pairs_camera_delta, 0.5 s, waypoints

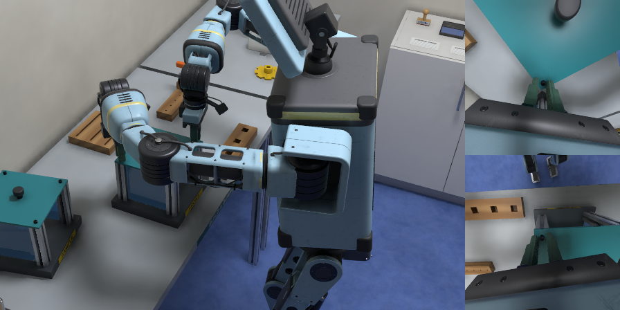R -108 -49 1887, -3 78 62, -21 60 -77, 17. L -317 -1 1817, -4 79 62, 38 58 -72, 17. Base. Camera 1325, 3 -78 -62

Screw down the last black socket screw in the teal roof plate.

R: position x=+0 y=+0 z=+1 rotation rx=+2.2 ry=-49.2 rz=-39.1 | L: position x=+1 y=+2 z=+1 rotation rx=+2.4 ry=-49.6 rz=-38.7 | base forward=+0 left=+0 turn_left=+0.0
